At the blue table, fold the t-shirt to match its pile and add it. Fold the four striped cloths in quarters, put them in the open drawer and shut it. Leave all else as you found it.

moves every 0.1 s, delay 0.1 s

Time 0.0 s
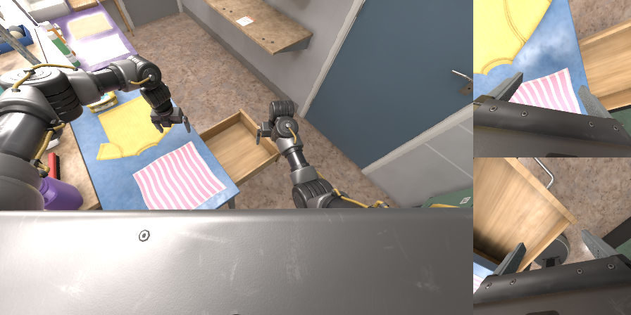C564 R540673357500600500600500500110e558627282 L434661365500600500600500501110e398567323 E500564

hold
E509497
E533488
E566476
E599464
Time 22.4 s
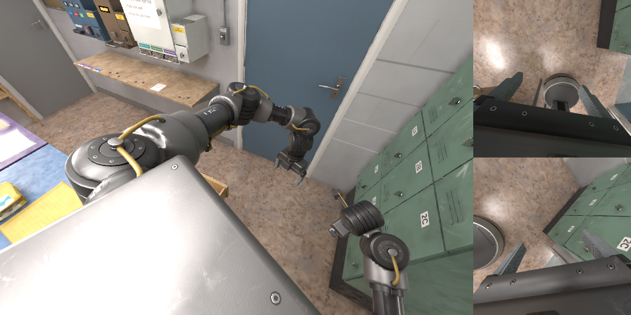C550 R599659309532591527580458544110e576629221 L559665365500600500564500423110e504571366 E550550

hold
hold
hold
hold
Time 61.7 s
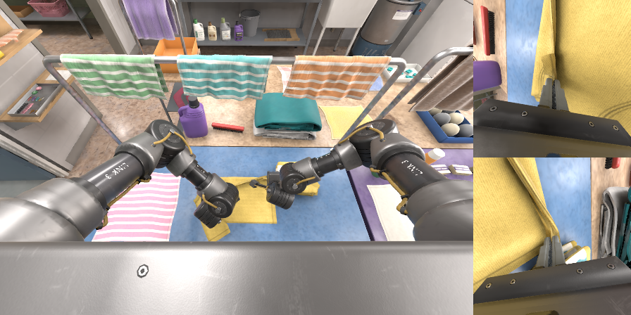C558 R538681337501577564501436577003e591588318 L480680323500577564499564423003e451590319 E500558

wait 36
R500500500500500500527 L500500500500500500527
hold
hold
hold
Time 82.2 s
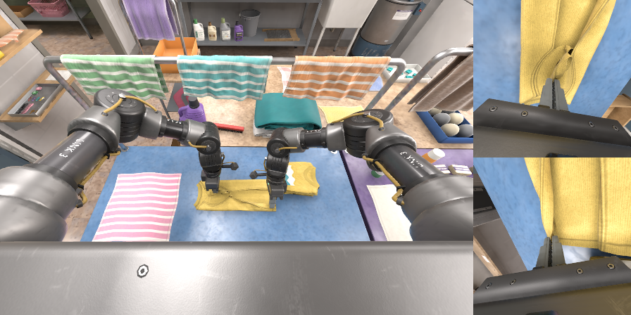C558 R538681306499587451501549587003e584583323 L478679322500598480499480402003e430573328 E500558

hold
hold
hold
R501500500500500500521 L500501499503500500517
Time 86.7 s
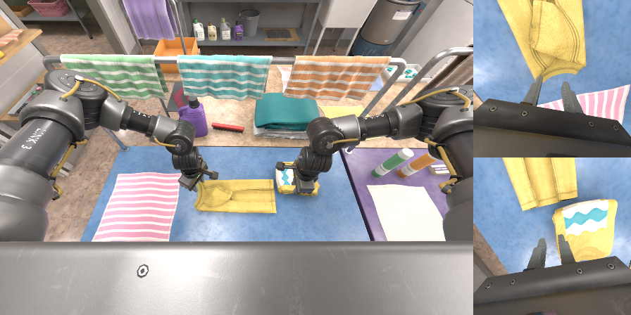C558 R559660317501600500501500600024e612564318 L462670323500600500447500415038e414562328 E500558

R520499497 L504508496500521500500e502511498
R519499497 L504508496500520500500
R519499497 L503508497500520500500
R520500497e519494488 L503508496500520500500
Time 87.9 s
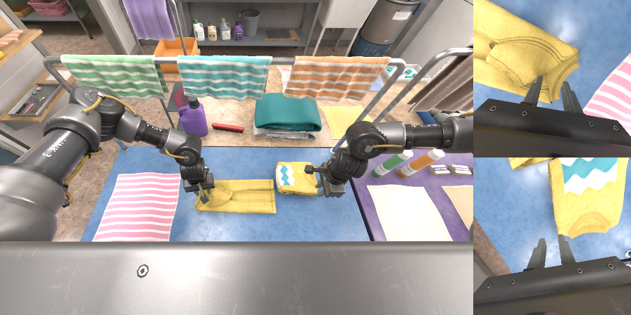C558 R581660314501600500501500600024e633560304 L465680320499600500401500486038e418572327 E500558

R509499498 L500506499500510500500
R507499499 L500505499
R505500500
hold
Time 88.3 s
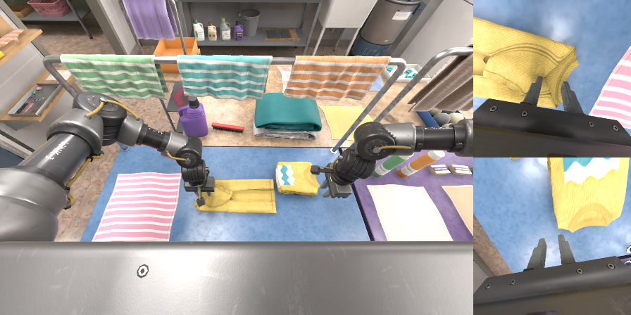C558 R586659313501600500501500600024e636559300 L466683320499600500400499501038e418574326 E500558

R500500500
hold
hold
L500501500
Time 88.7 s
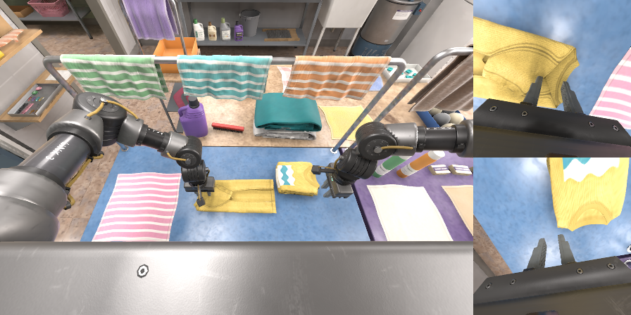C558 R586660313501600500501500600024e636559300 L466683320500600500400500501038e418575326 E500558

hold
L500502500
L500503500
L500504499
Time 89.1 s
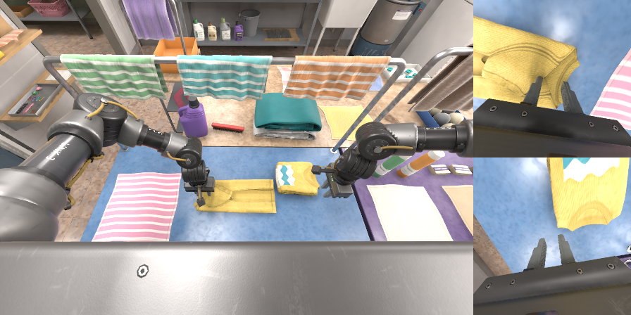C558 R586660313501600500501500600024e636559300 L466684320500600500400500501038e418575326 E500558

L500503500
L500503500
L500503500
L500503500
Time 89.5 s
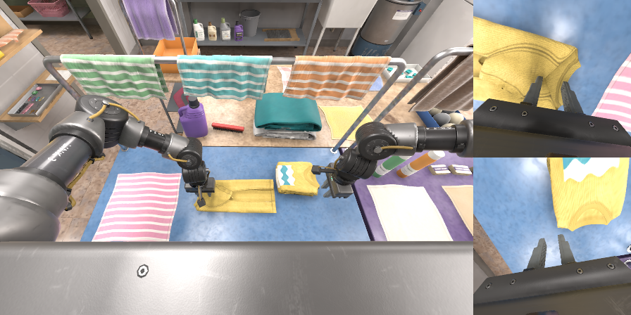C558 R586660313501600500501500600024e636559300 L466685320500600500400500501038e419576326 E500558

L500503500
L500503499500500500494
hold
hold
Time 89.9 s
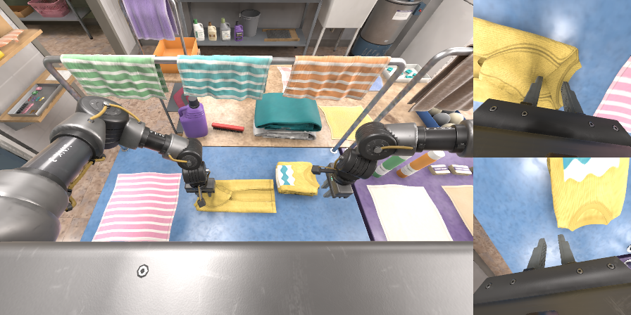C558 R586660313501600500501500600024e636559300 L466686320500600500400500501037e419577326 E500558

L499502500
L499502500500500500494
hold
hold
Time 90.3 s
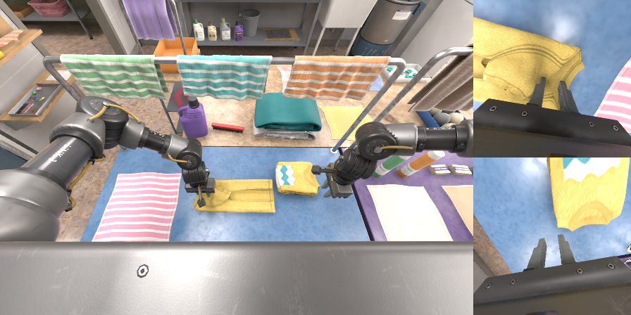C558 R586660313501600500501500600024e636559300 L466686320500600500400500501026e418577325 E500558

L498503500
L498503500500500501493
hold
hold
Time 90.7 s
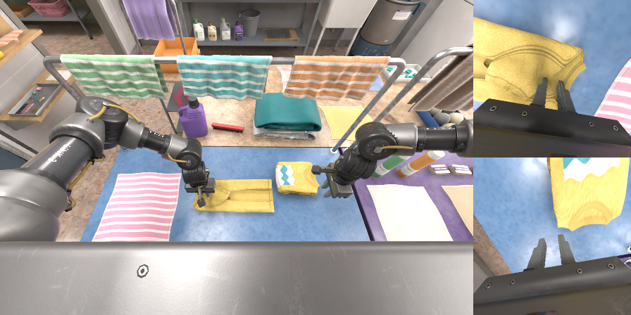C558 R586660313501600500501500600024e636559300 L466686320500600500400500501019e418577325 E500558

hold
L499503499500500501492
hold
hold
hold
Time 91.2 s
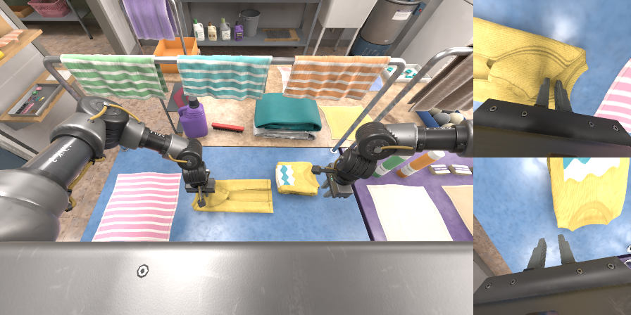C558 R586660313501600500501500600024e636559300 L466686320500600501400500501011e419577326 E500558

L498503500500500500496
hold
L498503499500500501503
hold
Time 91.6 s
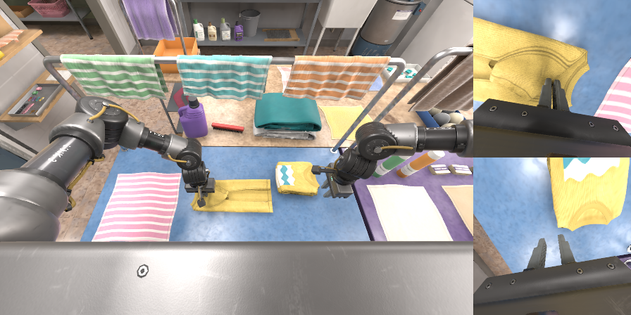C558 R586660313501600500501500600024e636559300 L466686320500600501400500501005e418577326 E500558

L498503500500500501495
hold
hold
hold
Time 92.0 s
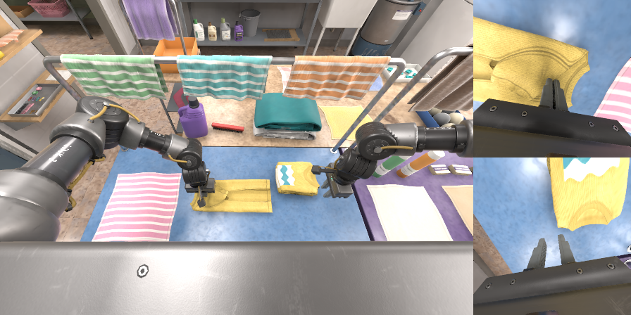C558 R586660313501600500501500600024e636559300 L466686320500600501400500501002e418577326 E500558

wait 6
L499499500500500500523
L499498499
L499497499
L499496499
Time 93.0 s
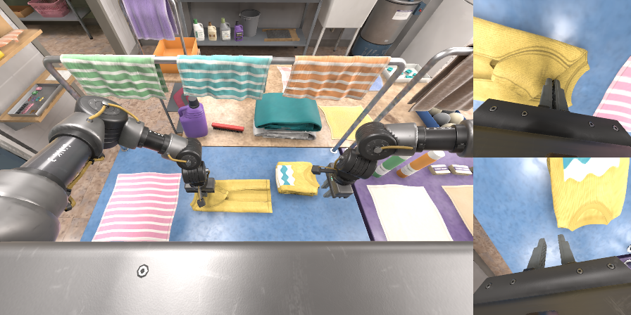C558 R586660313501600500501500600024e636559300 L466685320500600501400500501009e418576325 E500558

L499494500
L499494500499500500500
L498493500
L497494499500500499500
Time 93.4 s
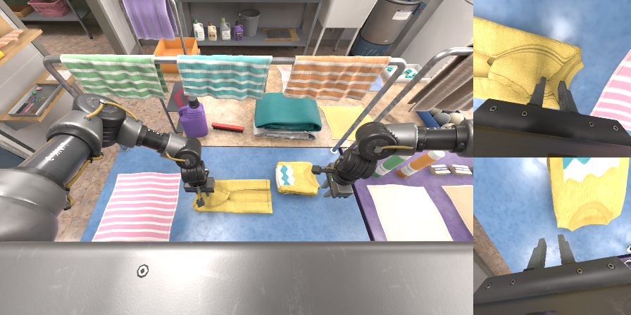C558 R586659313501600500501500600024e636559300 L465683319500600500400500501025e417575326 E500558

L493497498
L490500498500500499500
L488502498
L489503498500500499500
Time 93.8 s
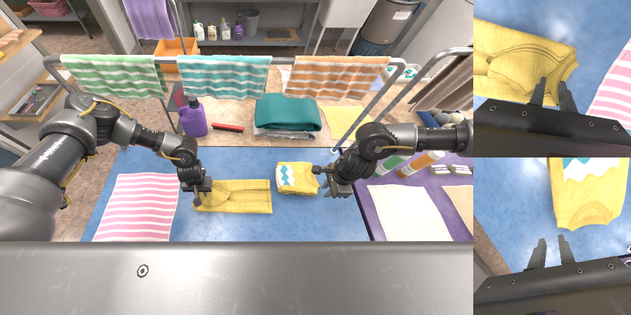C558 R586660313501600500501500600024e636559300 L463682319501600500400501501025e414574325 E500558

L492504499
L496505500499500499500
L498506500
L499506500500500499500
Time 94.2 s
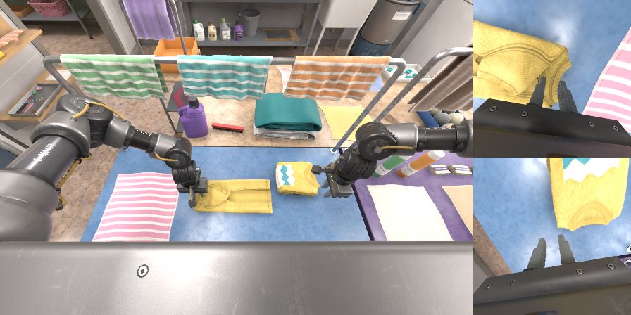C558 R586659313501600500501500600024e637559300 L460683319502600500400502501025e410575324 E500558

L500504500
hold
hold
hold
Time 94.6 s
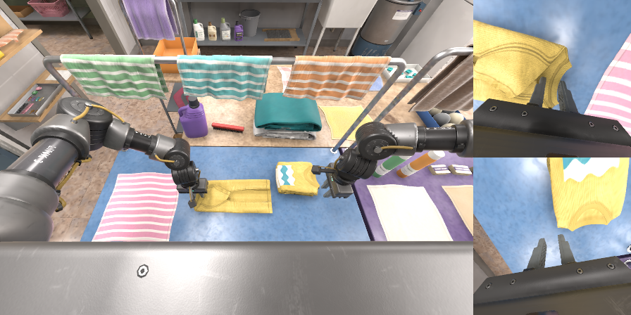C558 R586659313501600500501500600024e636559300 L459685319503600500400503501025e410576323 E500558

L500501499
L500502499
L500503500
L500503500
L500503500
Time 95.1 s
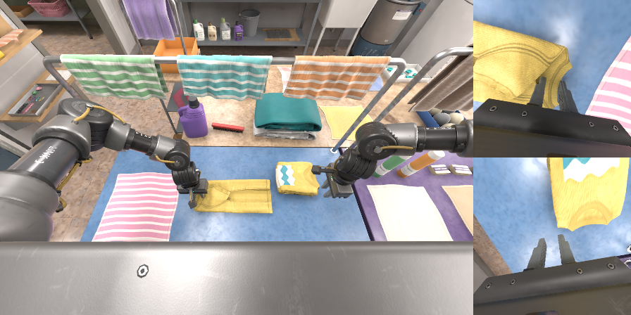C558 R586660313501600500501500600024e636559300 L459686319503600500400503501025e410576323 E500558

L500502500
L500502500
L500503500
hold
hold
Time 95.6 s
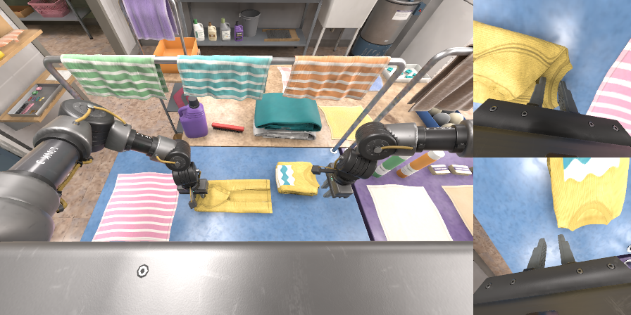C558 R586660313501600500501500600024e636559300 L459686319503600500400503501025e410577323 E500558

L500502500500500500494
hold
hold
L500503500
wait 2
L499502500500500500495
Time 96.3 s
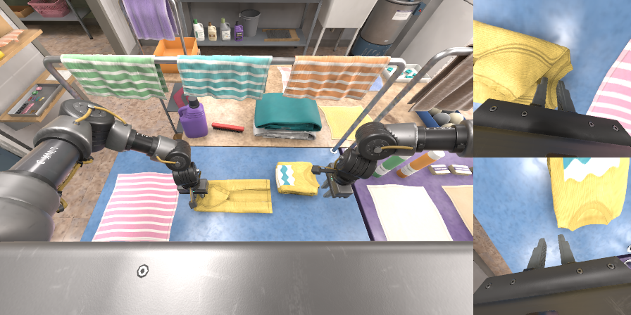C558 R586660313501600500501500600024e636559300 L460686319503600500400503501019e410577323 E500558

hold
hold
hold
L500503500500500500495
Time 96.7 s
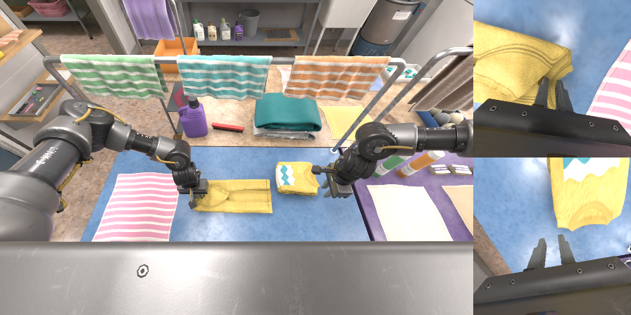C558 R586660313501600500501500600024e636559300 L459686319503600500400503501015e410577323 E500558

hold
hold
hold
L499502500500500500497
hold
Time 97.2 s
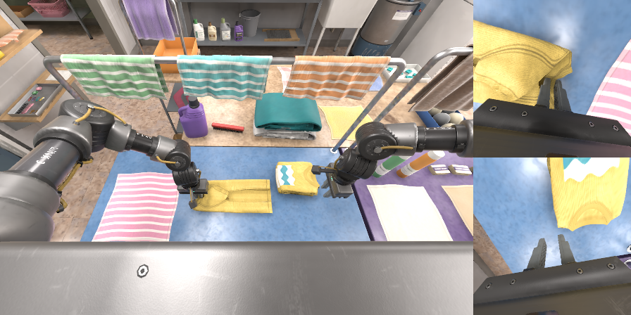C558 R586660313501600500501500600024e636559300 L460686319503600500400503501003e410577323 E500558

L499503500500500500505
hold
L499502499500499500495
hold
L499503500
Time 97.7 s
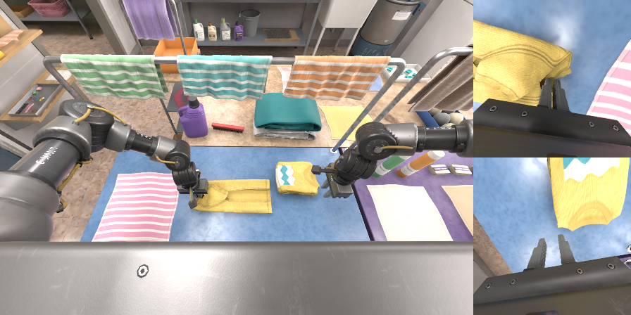C558 R586660313501600500501500600024e636559300 L459686319503600500400503501003e410577323 E500558

L499503500
hold
hold
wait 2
L499502500
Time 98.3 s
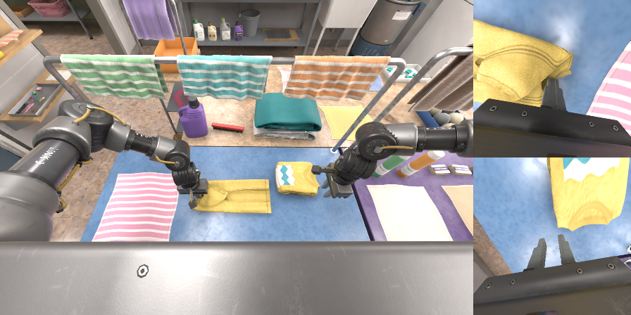C558 R586660313501600500501500600024e636559300 L459686319504600500400504501000e409577323 E500558

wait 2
L500498500500500500500
L499495500500500499540
L500492501
L501490501500501498500
L503489500500501498500
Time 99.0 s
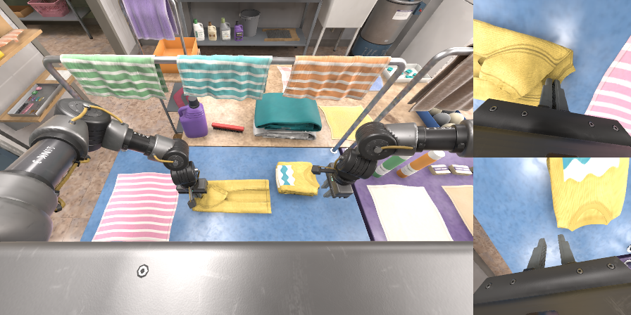C558 R586659313501600500501500600024e636559300 L459685319504600500400504501011e408576323 E500558

L504489500500500498500
L505491501
L504494501500500498500
L503497500
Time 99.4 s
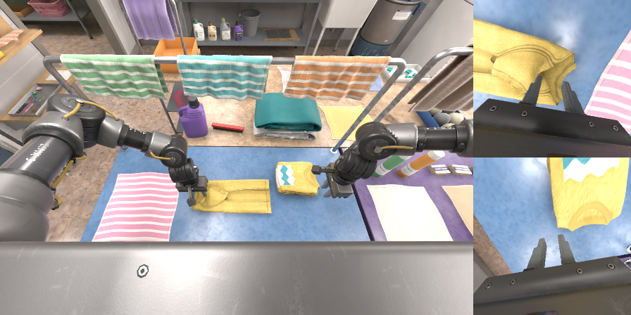C558 R586659313501600500501500600024e636559300 L461680319507600500400507501040e407573324 E500558

hold
hold
hold
L501502500
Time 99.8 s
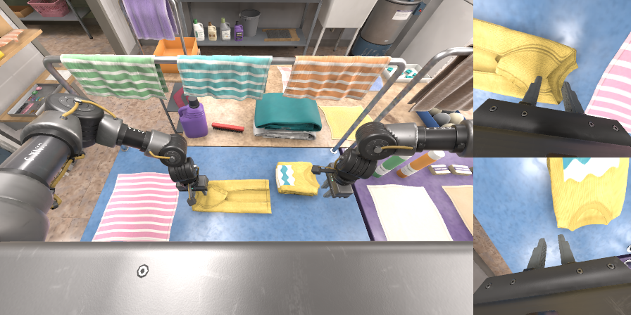C558 R586659313501600500501500600024e637559300 L462680319508600500400508501040e407573323 E500558

L502505500
L502508500
L503509500
L503508500
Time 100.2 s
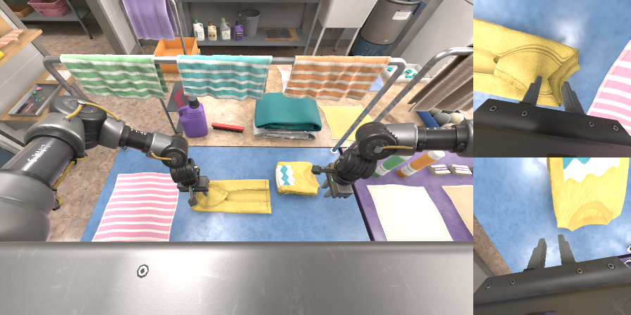C558 R586660313501600500501500600024e636559300 L462682319508600500400508501040e407574323 E500558

L502507500
hold
hold
hold
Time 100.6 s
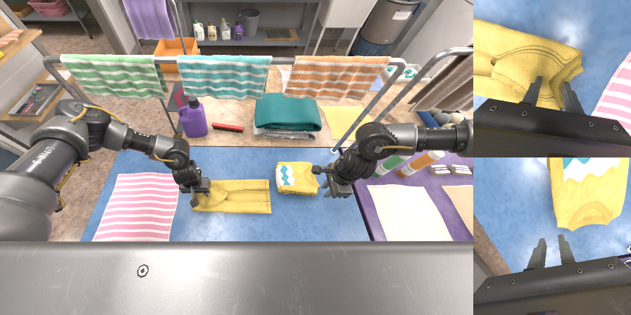C558 R586660313501600500501500600024e636559300 L463684319508600500400508501040e409576323 E500558

L500500500
L500501500
L500502500
L500503500
L500503500
L500503500
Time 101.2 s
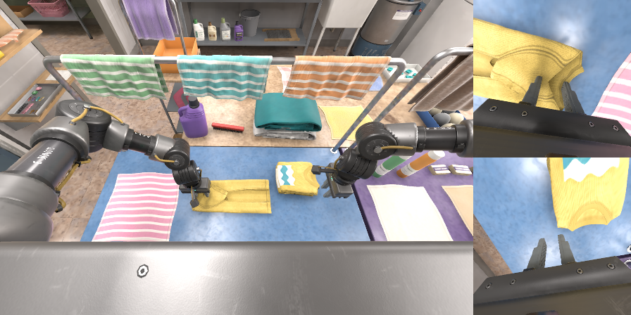C558 R586660313501600500501500600024e636559300 L463685319508600500400508501040e409577323 E500558

L500503500
L500503500
hold
L500503500
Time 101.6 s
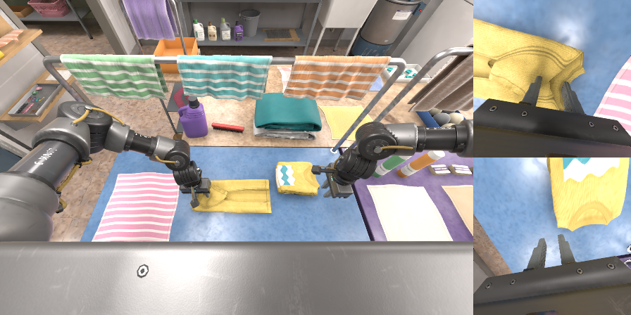C558 R586660313501600500501500600024e636559300 L463686319508600500400508501040e409578323 E500558

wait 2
L500502500500500499492
hold
L500503500500500498490
L500503500500500497490
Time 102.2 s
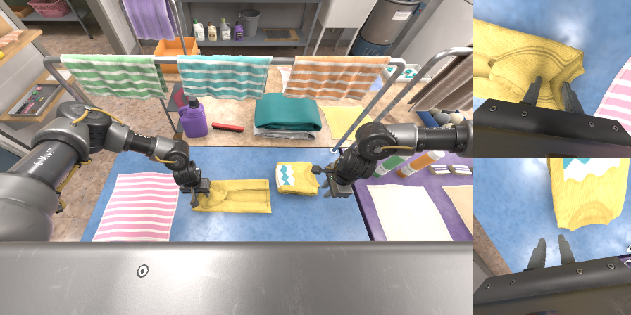C558 R586660313501600500501500600024e636559300 L463686319509600500400509501038e408578322 E500558

L499503499500500497490
L500503499
L500503499500500498490
L500503499500500498490
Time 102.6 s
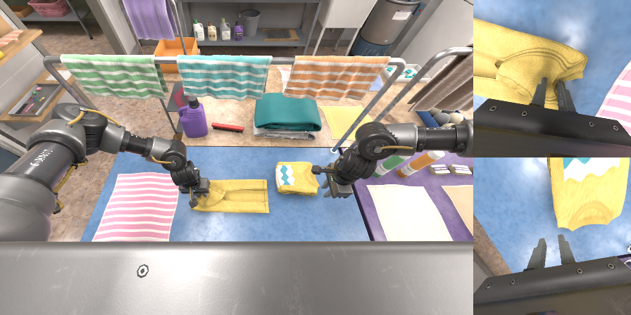C558 R586660313501600500501500600024e636559300 L463686319512599500401512501021e406578322 E500558

L498503499500500498496
L498503499500500498500
L499504500499500498500
L499504500499500498500
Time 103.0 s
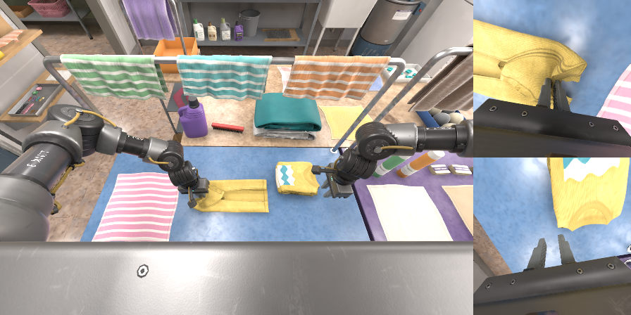C558 R586660313501600500501500600024e636559300 L463686319516599500401516502007e403578321 E500558

L499503500
hold
hold
hold
hold
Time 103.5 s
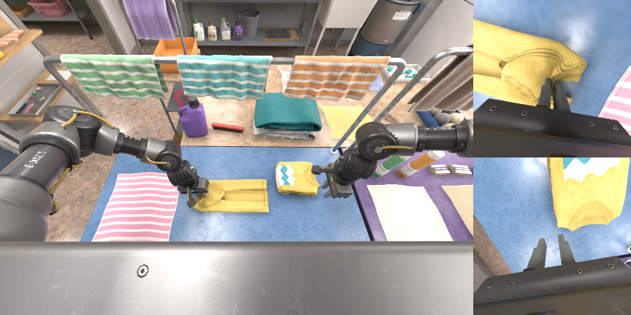C558 R586660313501600500501500600024e636559300 L464686319518598499402518502007e402578320 E500558

hold
L500501500
L499500500
L500498500
L500495499500499500495
L501491499
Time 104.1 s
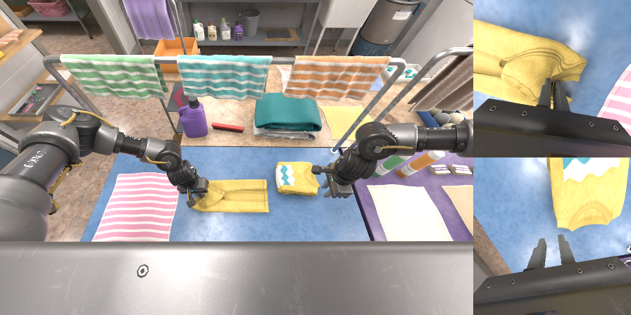C558 R586659313501600500501500600024e636559300 L464685319518598499402518501006e402578320 E500558

L501489499
L503488500
L504487500
L506486500
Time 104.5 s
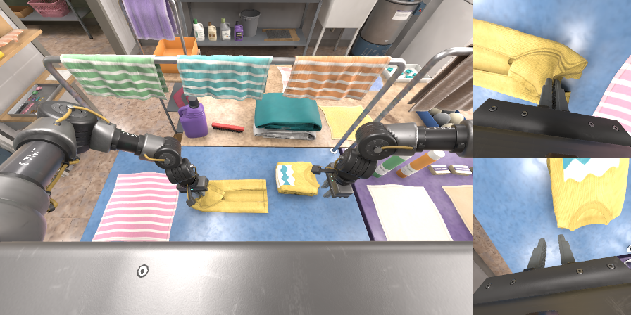C558 R586659313501600500501500600024e636559300 L464681319518598500402518501004e402576321 E500558

L507486500500500501500
L509485500
L510485500500500501500
L512485499500500501500
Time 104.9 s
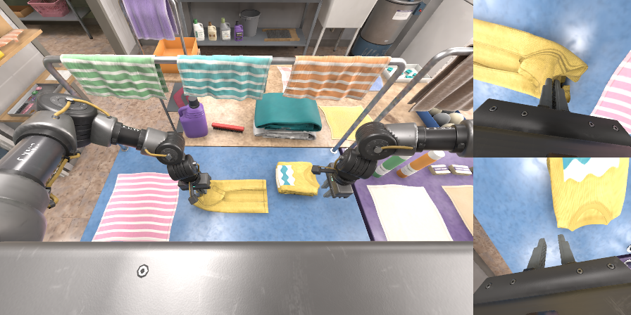C558 R586659313501600500501500600024e636559300 L467675319517599500401517501004e404572323 E500558

L514485500500500502500
L516485500
L519485500500500502500
L520486500
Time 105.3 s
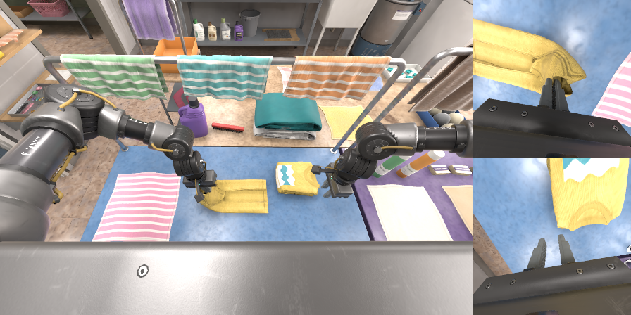C558 R586660313501600500501500600024e636559300 L473668319515599500401515501004e410568326 E500558

L522487500500500502500e527489509
L523489500e530490508
L525490500500500502500e530492507
L525493499
